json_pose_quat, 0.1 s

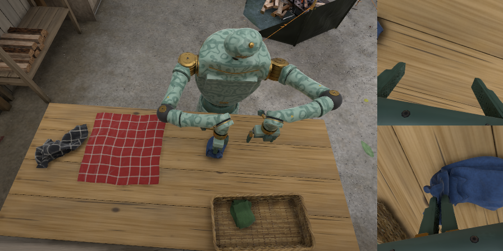R 558 -69 875, 26 -5 -96, -95 13 -27, 6. L 498 153 907, 1 0 -100, -9 100 0, 110. Base. Camera 978 -192 1900, -48 -2 -88, -6 100 1
{"right": {"position": [0.558, -0.069, 0.875], "rotation": [0.084, -0.650, 0.748, -0.105], "gripper": 0.006}, "left": {"position": [0.498, 0.153, 0.907], "rotation": [0.004, -0.043, 0.999, 0.000], "gripper": 0.110}, "base": [0.000, 0.000, 0.000]}

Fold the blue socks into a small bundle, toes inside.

{"right": {"position": [0.545, -0.066, 0.875], "rotation": [0.098, -0.638, 0.754, -0.124], "gripper": 0.007}, "left": {"position": [0.498, 0.153, 0.908]}}
